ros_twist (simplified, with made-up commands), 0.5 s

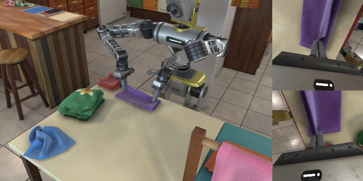R 294 -219 870, 5 14 -99, 100 3 5, 3. L 294 -4 872, 38 -12 -92, -93 -3 -38, 4. Base. Camera 1223 538 1659, -67 -48 -56, -59 81 1

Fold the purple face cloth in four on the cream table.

right_twist: {linear: {x: 0.029, y: 0.011, z: 0.090}, angular: {x: -0.01, y: 0.05, z: 0.03}}
right_gripper: {position: 0.000}
left_twist: {linear: {x: 0.013, y: 0.006, z: 0.076}, angular: {x: -0.01, y: 0.35, z: 0.05}}
left_gripper: {position: 0.000}
cmd_vel: {linear: {x: 0.000, y: 0.000}, angular: {z: 0.000}}
